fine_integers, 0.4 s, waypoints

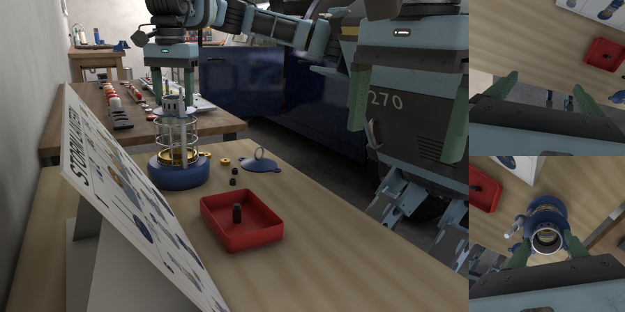R 570 -255 197, 0 0 -100, 66 -75 0, 66. L 476 242 238, 0 0 -100, 0 -100 0, 110. Base. Camera 808 465 349, -45 -82 -36, -88 48 0
57012,-25526,19721,29367,11079,-28,6585,47592,24193,23795,31393,3,28,11000,0,0,0

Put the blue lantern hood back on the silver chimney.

56987,-25507,21549,29366,11060,-9,6973,47603,24157,23820,31394,1,28,11000,0,-2,0
